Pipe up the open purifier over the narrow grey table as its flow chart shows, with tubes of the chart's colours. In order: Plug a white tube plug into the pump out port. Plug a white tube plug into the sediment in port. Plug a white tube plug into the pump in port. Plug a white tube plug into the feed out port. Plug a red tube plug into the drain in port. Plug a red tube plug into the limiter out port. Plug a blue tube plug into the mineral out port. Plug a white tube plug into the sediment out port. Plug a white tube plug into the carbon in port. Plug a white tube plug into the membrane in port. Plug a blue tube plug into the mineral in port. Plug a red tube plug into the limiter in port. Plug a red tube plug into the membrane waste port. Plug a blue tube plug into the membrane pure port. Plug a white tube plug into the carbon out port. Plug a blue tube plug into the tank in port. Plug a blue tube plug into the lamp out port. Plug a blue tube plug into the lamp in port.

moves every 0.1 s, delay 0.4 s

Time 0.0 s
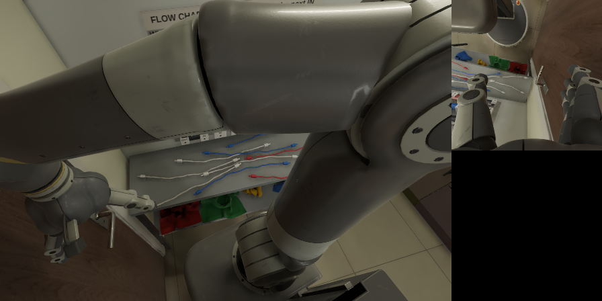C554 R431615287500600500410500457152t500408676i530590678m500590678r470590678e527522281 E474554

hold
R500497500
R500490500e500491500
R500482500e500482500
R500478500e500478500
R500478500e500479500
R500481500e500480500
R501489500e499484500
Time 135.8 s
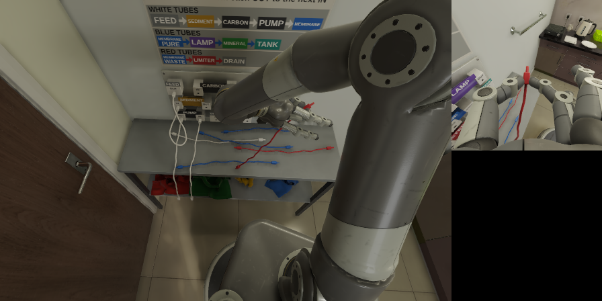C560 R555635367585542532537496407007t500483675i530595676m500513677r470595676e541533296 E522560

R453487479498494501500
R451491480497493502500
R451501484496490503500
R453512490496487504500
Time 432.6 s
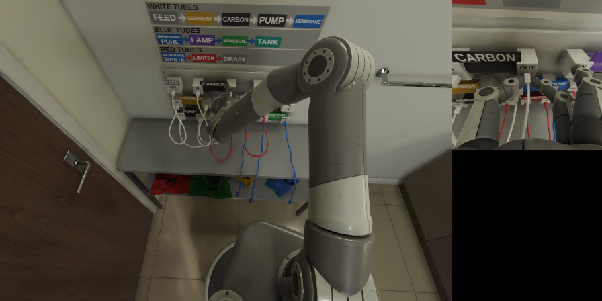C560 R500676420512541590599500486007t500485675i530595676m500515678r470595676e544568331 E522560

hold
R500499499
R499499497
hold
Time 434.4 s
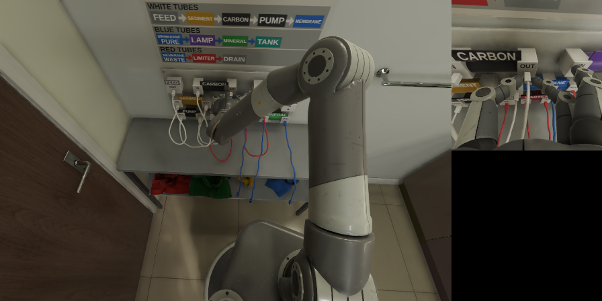C560 R500675418512540591599500487017t500480675i530596676m500520678r470596676e544568330 E522560

R500497497499500500500r500506495
R500493492i500505496r500504497
R499487484498500500500i500505496
R499480476496500500500i500505496
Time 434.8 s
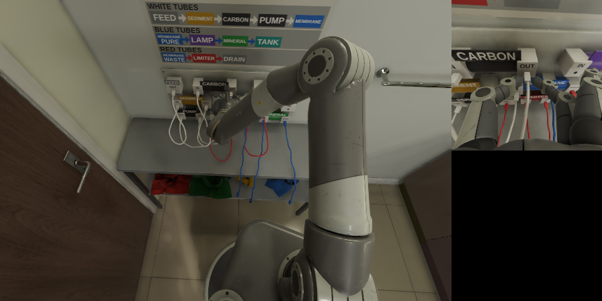C560 R500676418512540591599500487019t500478676i530616665m500521678r470619661e544568330 E522560

R502476470493502501500i500504496
R507475466490506501500r500501499e503464470
R513482469490510502500i500502498
R519492475490514502500
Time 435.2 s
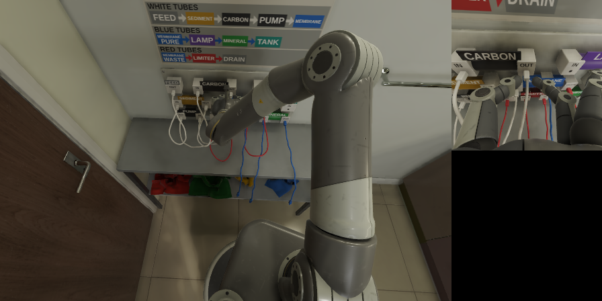C560 R500671413512543590599500487019t500478676i530621660m500521678r470624658e544564327 E522560

R522500480490517502500t500496500m500503500r500502498
R523502482490517502500
R524502482491517503500t500497500
R525502482492517504500
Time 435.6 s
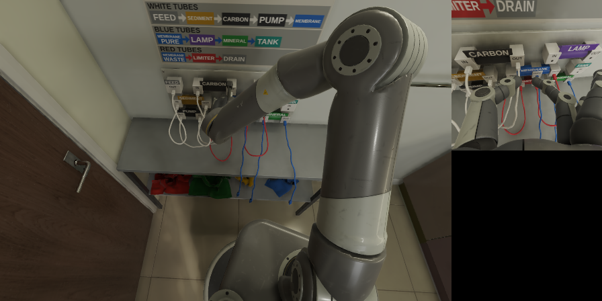C560 R504662400520554581597500476019t500478676i530625657m500521678r470623658e545549316 E522560

R525502483492517504500e506495495
R524503483491518504500e508497496
R524503483492518505500e507497495
R524505481492517505500e508496495
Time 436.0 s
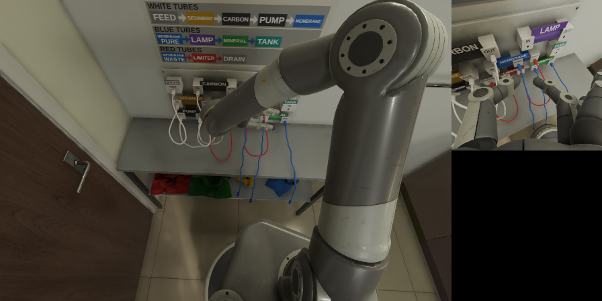C560 R515663391536566566588500453025t500474676i530625657m500523678r470623659e544544310 E522560

R524507480493517505500e509497497
R523508481493517506500
R523510480494517506500
R522512479494517506500
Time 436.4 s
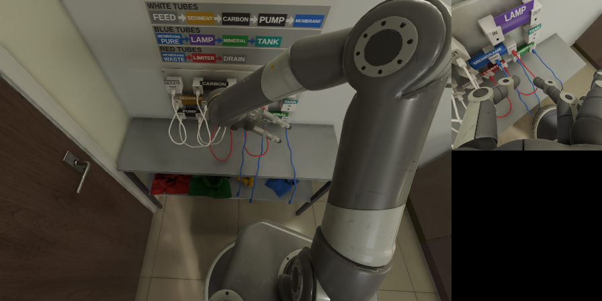C560 R525665382545576547573499431026t500474676i530625657m500523678r470623659e547541307 E522560

R521513478494517507500
R520515478495517507500
R520516476496517507500
R520518475496517507500e518503499
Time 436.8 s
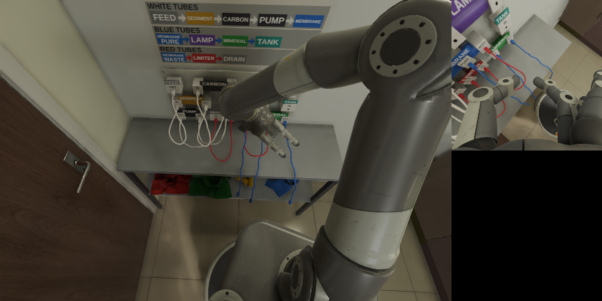C560 R536669373548583528553498415026t500474676i530625657m500524678r470623659e551540306 E522560

R519519475496517508500
R519521475497517508500
R518523474497517508500
R516524472497517508500
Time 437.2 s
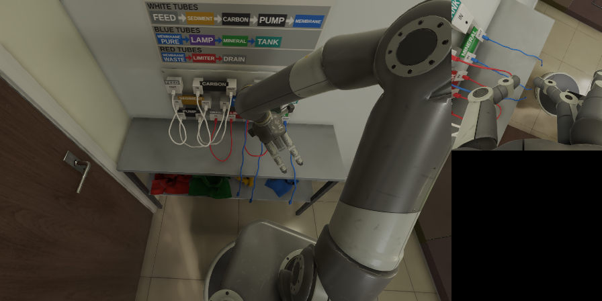C560 R544676362543590510529496405026t500474676i530625657m500523678r470623659e556540305 E522560

R517525472498517507500
R517526472499516507500
R516527471499516508500
R515528471499517508500
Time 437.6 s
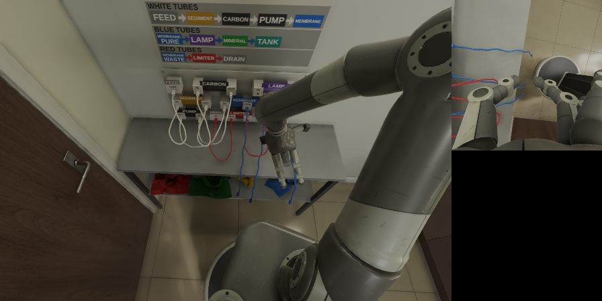C560 R552686350532595495504494400026t500474676i530625657m500523678r470623659e565542305 E522560

R516528471500517508500e528512497
R516528471501517508500
R516528471502517508500
R516528472502516508500
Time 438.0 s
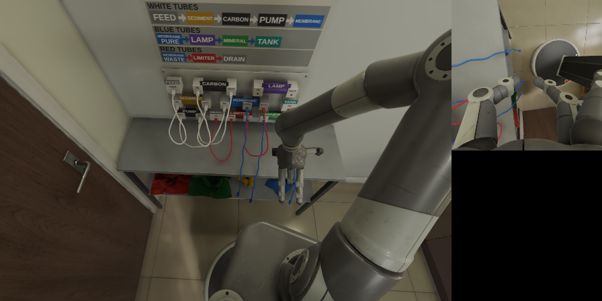C560 R559698337519597487479491403026t500474676i530625657m500523678r470623659e573545305 E522560

R516530474503516509500
R517531476504516509500
R518531477505516508500
R517532479506516508500
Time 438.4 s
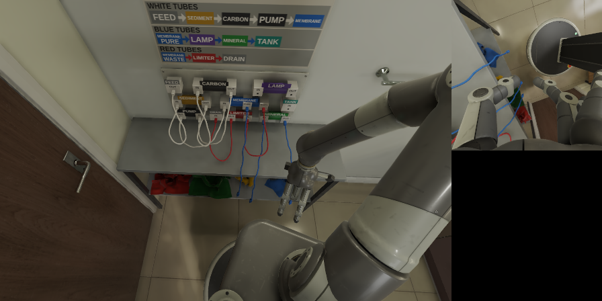C560 R566711325503599486455489411026t500474676i530625657m500523678r470623659e585551304 E522560

R516533482506515509500
R517534484507514509500
R519536488509514508500
R519537493511513508500
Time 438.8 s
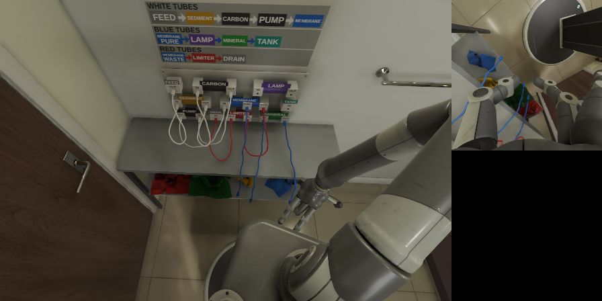C560 R573725314487599493436487424026t500474676i530625657m500524678r470623659e597559302 E522560

R519539499512512508500
R520541503514511508500
R518543509515510507500
R515546514515509506500
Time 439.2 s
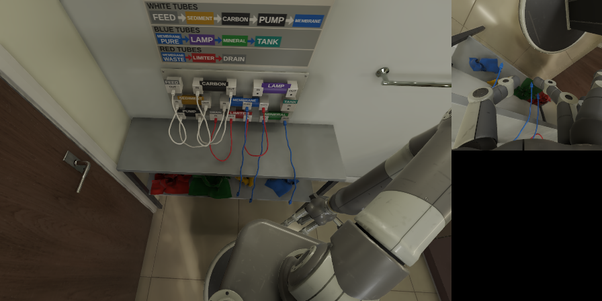C560 R580741308474596509423485438026t500474676i530625657m500524678r470623659e606574305 E522560

R510549519513508506500
R505549522511507505500
R499542523509505503500e505556485
R495532521506503501500e499540494
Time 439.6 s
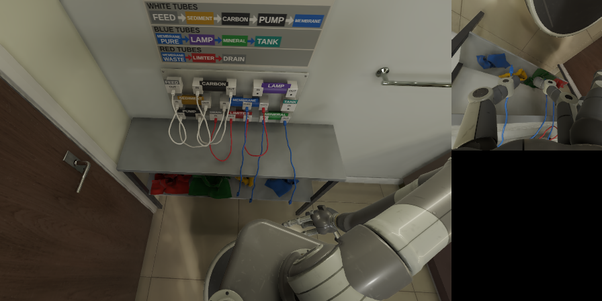C560 R587757310467589530416486448026t500474676i530625657m500524678r470623659e623598295 E522560

R495521516e496525501
R496511510
R497505505
hold
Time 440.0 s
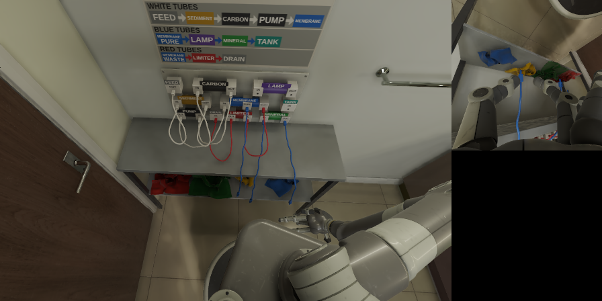C560 R589780320464579549412488455026t500474676i530625657m500524678r470623659e630625286 E522560

R500500501
hold
hold
R498500505501503499500
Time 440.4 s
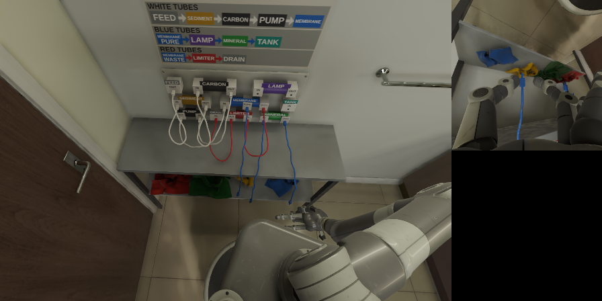C560 R587784324464579550411488455026t500474676i530625657m500524678r470623659e629632287 E522560

R495501510502507497500
R491502516502511495500e495506508
R489502520502513494500e488507521
R492503519501509495500e489506519
R495503515
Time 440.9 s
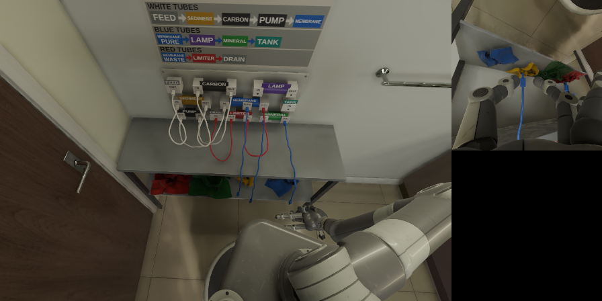C560 R587784325466579551411489457026t500474676i530625657m500524678r470623659e629633286 E522560

R497501510
R498501506t500503500m500496500r500502498
R499501504t500505500m500494500
R499500501
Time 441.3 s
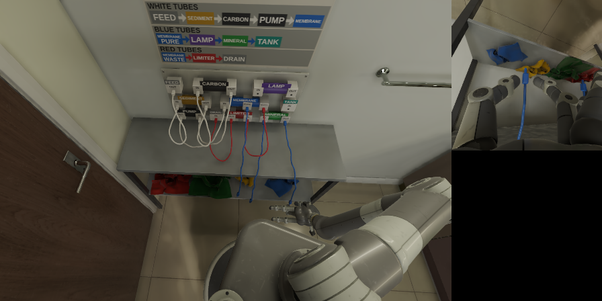C560 R584785332480580557404497471026t500474676i530625657m500524678r470623659e625636292 E522560

R500499500500500499500t500504500m500494500
R500500500499500499500t500504500m500494500
Rt500504500m500494500
R500500500t500504500m500494499
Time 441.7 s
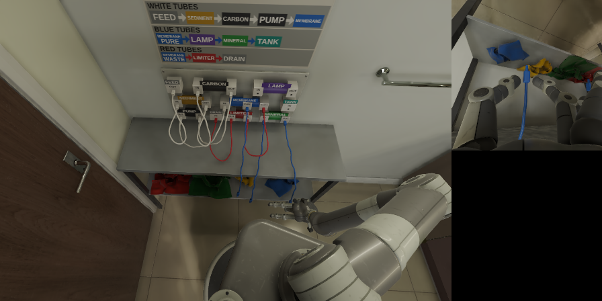C560 R583786336481580557404498471021t500476676i530625657m500521678r470622659e624636294 E522560

Rt500506498i500498502m500488495r500502498
Rt500515494i500493506m500476488r500498501
Rt500523489m500465480r500494505
Ri500492506m500467481r500493506
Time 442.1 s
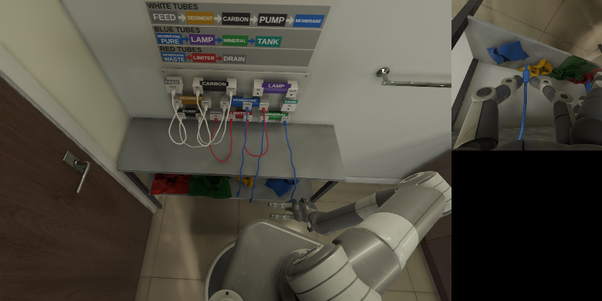C560 R583786336481580557404498471011t500480676i530625657m500515679r470622660e623636295 E522560

Rt500519492i500495504m500472486
Rt500507498i500501500m500489496r500501499
Rt500499500i500504497m500501500r500505496
Rt500497500m500502500
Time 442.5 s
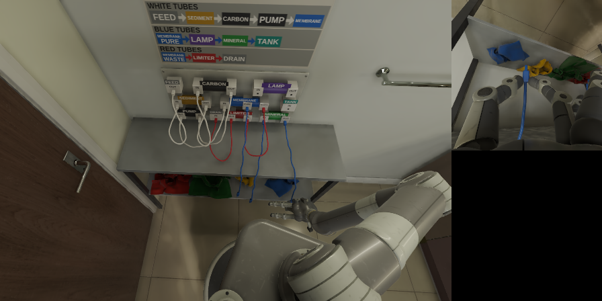C560 R583786336481580557404498471007t500482676i530620661m500513678r470617664e623636295 E522560

Rt500496500m500503500r500502499
Rt500496500m500503500
Rr500499500
Rt500499500i500502498m500504500r500503497
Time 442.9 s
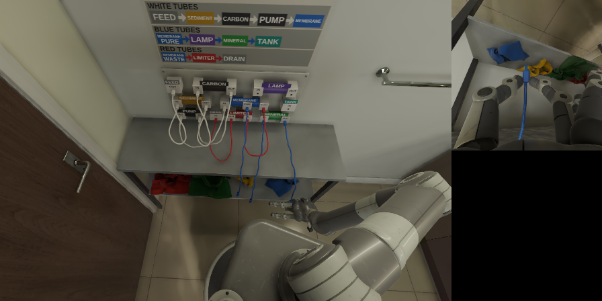C560 R583786336481580557404498471010t500481676i530619662m500514678r470616664e623636295 E522560

Ri500503497r500506495
Ri500504497r500510492
hold
Rr500505496
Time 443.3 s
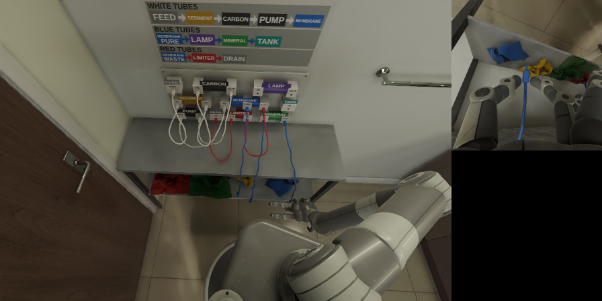C560 R583786336481580557404498471017t500477676i530620661m500517678r470615665e623636295 E522560

Rr500504497
R500501500
R500502501
R499502501
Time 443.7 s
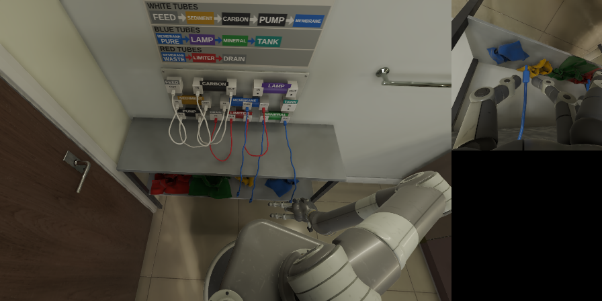C560 R583786336481580557404498471020t500477676i530624657m500520678r470622660e623636295 E522560

R499502501t500503500i500500499m500496500
Rt500505500m500495500
R500501500499500500500t500505500i500501499m500495500
R500500500t500505500m500495500
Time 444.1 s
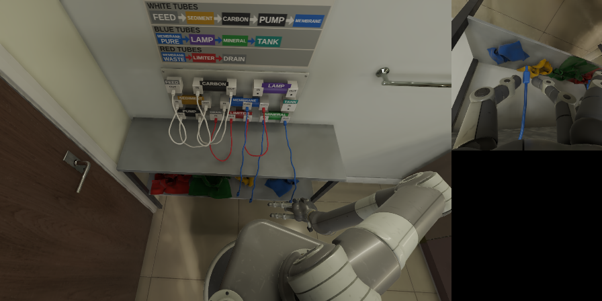C560 R583786336481580557404498471020t500477676i530624657m500520678r470623658e623636295 E522560

Rt500502500m500498500
R500500500499500500500t500507497i500497503m500488495r500499500
Rt500516493i500493506m500475487r500496503
Rt500523488i500493506m500465480r500493506
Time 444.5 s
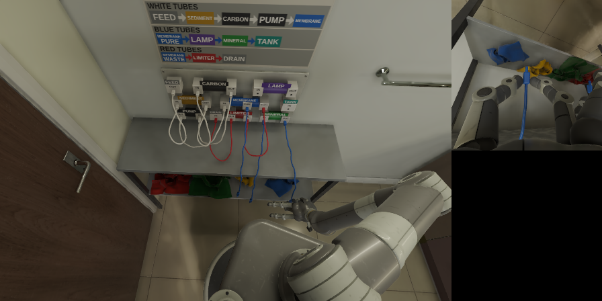C560 R583787337481581556404498471012t500481676i530625656m500516678r470623658e623636296 E522560

Rt500522489i500492506r500493505
Ri500492506m500467482r500495504
Ri500492506r500495504
R500499500i500492505r500493504
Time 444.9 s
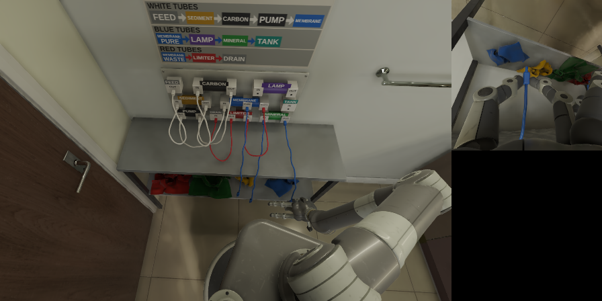C560 R583787336481581555404498471008t500482675i530621660m500514677r470617663e622636297 E522560

R503491498498498499500i500492505r500496502
R509480497495496499500i500492505r500497502
R516467496492492498500i500492505r500494503
R520456493490489498500i500492505r500493504
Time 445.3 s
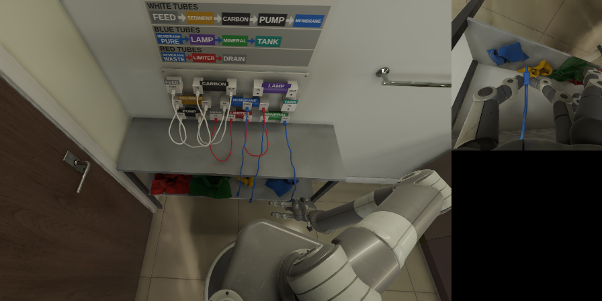C560 R583787336481581555404498471007t500483675i530612667m500514677r470611668e622636297 E522560

R521451494489487497500i500494503r500496502
R520452495488486496500r500496502e505441484
R517457497489485496500e509452473
R516462498491485495500i500498501r500496502
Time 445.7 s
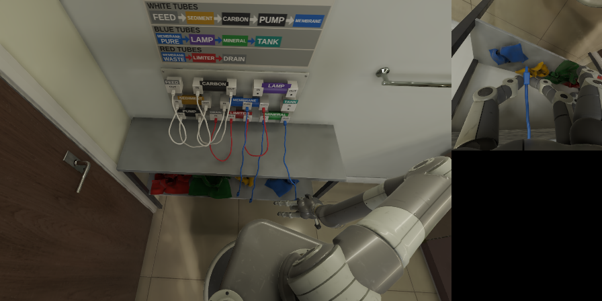C560 R587776334479586546407497463007t500483675i530602673m500514677r470604672e623623299 E522560

R515465500492485494500e514475461
R513466501492485493500e511481466
R509469502493484493500e502482483
R508473504494483493500e495481497
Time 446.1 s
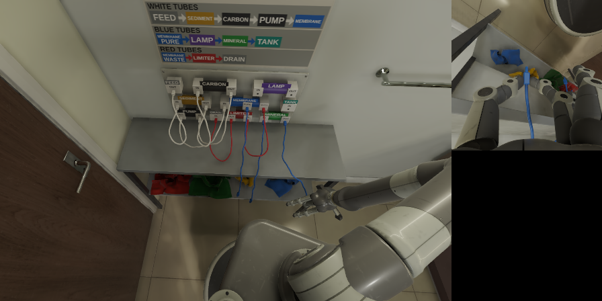C560 R595758332476593529415495447007t500483675i530598675m500514677r470600674e624598294 E522560

R505477506495483493500i500499500r500498500
R504479506496484493500e485479513
R503479506496483492500e482478516
R503480506497483492500r500499501
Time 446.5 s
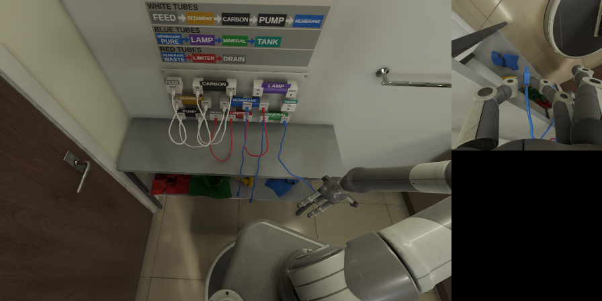C560 R600744332482597513430496429007t500483675i530596676m500514677r470598675e627587283 E522560

R503480507498484492500
R503480506498484491500
R503480506499483491500
R503480505500483491500
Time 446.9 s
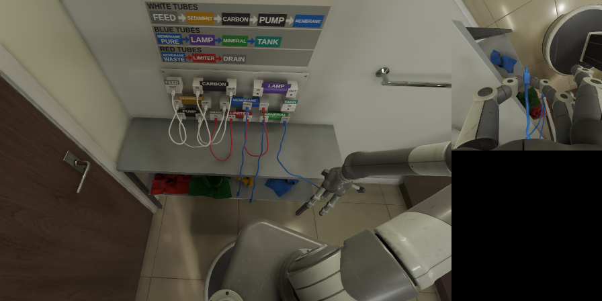C560 R603732334493600502453498412007t500483675i530595676m500514677r470595676e621578287 E522560

R502480505500483492500
R501480506500484492500
R500480508501484491500e484483502
R498480509501483492500
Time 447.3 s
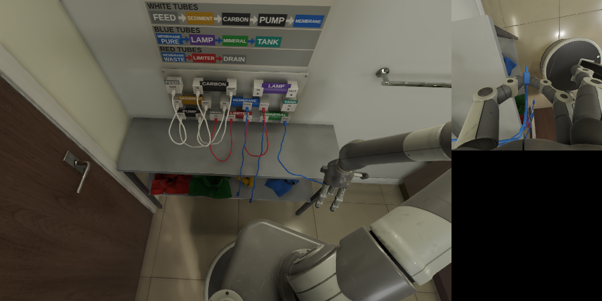C560 R605724337506600500478501403007t500483675i530595676m500513677r470595677e613568292 E522560

R496480509501483492500
R494480510502483492500
R492480512502483493500
R490480513502483493500
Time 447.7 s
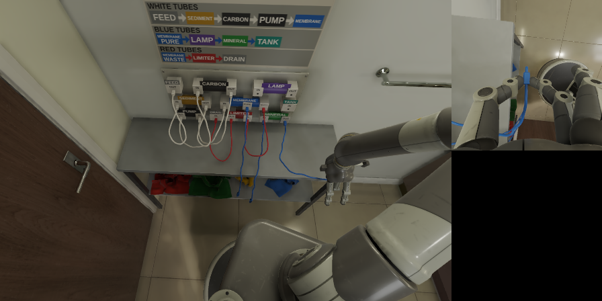C560 R605716339517598503500503400007t500483675i530595676m500513677r470595677e605560293 E522560

R489481514503483493500
R487481516503483493500
R484481517503483494500e490490496
R483482519504483494500
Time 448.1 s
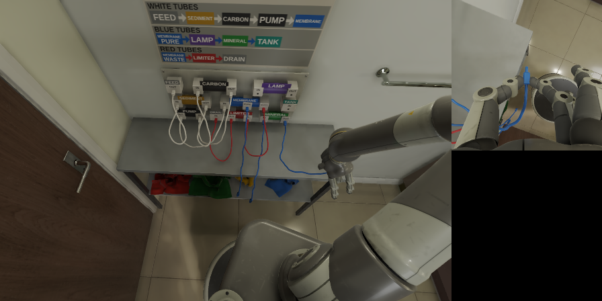C560 R603705345527595513531504405007t500483675i530595676m500513677r470595677e598552293 E522560

R483484520504483494500
R483485521504482495500
R481488522504482495500
R482490524504482495500
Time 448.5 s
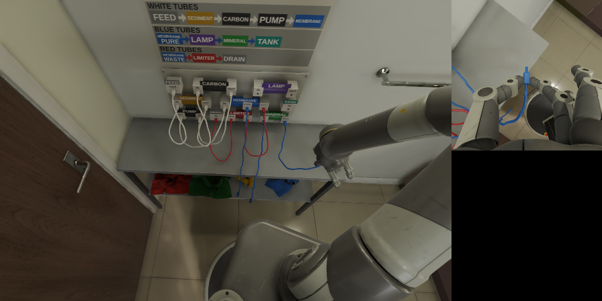C560 R596697352532591525555504417007t500483675i530595676m500513677r470595677e592547292 E522560

R481493527505482496500e506506503
R480497528505483497500e510510505
R479501530505483497500e511514510
R478504533505482497500e512518513
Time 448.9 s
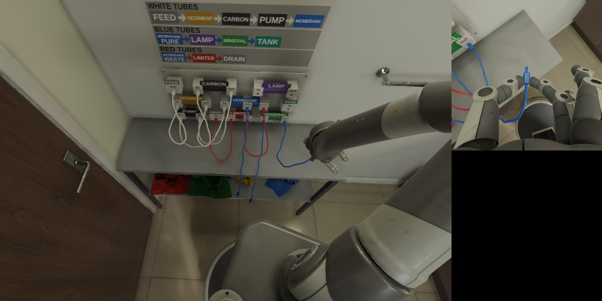C560 R590691361531587538574503432007t500483675i530595676m500513677r470595677e588544292 E522560

R478507537505482498500
R478510540505482498500
R481511545505484498500
R486511549504488499500
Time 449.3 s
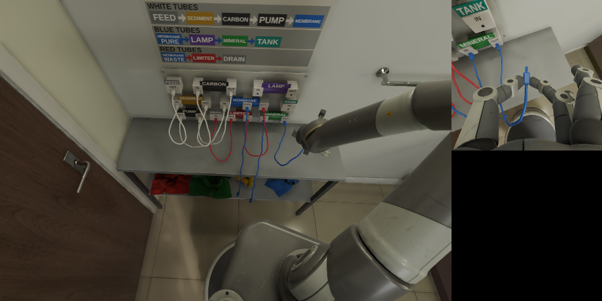C560 R579690376523582552591501458007t500483675i530595676m500513677r470595677e591548296 E522560

R492509544502492500500
R498507535501496500500
R500504523
R501502513
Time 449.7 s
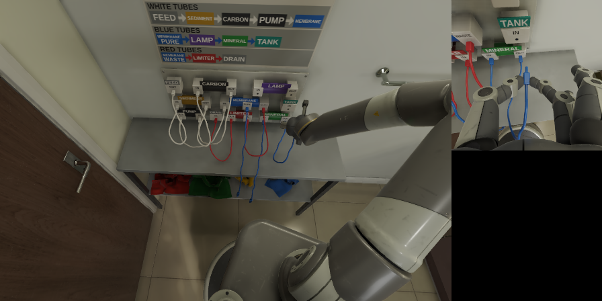C560 R570694395512577562598500482007t500483675i530595676m500513677r470595677e594559304 E522560

R501501506
R501500502
hold
hold
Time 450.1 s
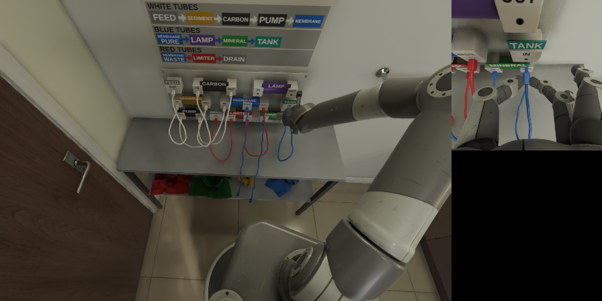C560 R568697409508577564599499488007t500483675i530595676m500513677r470595677e592565312 E522560

hold
R500503503503500500500
R500504506505500500500
R501503506504500500500
R499500505
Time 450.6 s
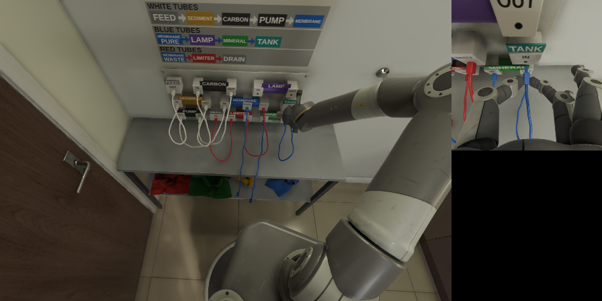C560 R569697410508577564599500488007t500483675i530595676m500514677r470595677e592566313 E522560

R499500505e501504502
R500500506e500503502
R501500504e499502502
R501500502e499501501
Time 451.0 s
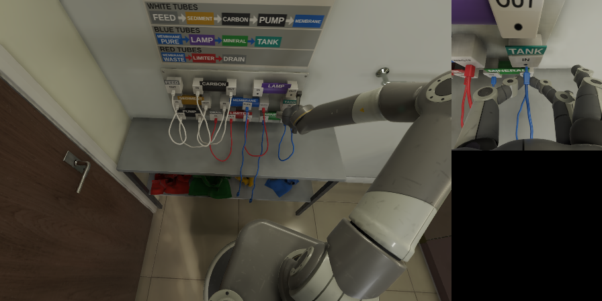C560 R569698412508574567599500488007t500483675i530595676m500514677r470595677e595570313 E522560

Re499501501
hold
hold
R501501500508500499500
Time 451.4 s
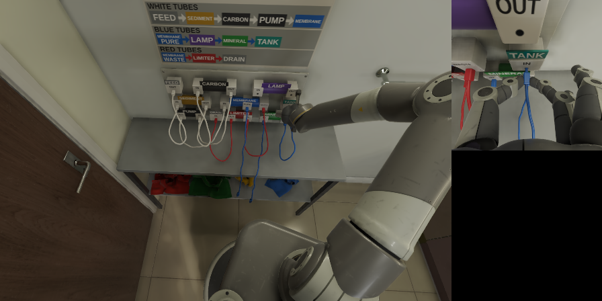C560 R569698414508573568599500488007t500483675i530595676m500514677r470595677e595571314 E522560

R501501500515500498500
R501500500518500498500
R501499500519499498500
R500499501520499498500
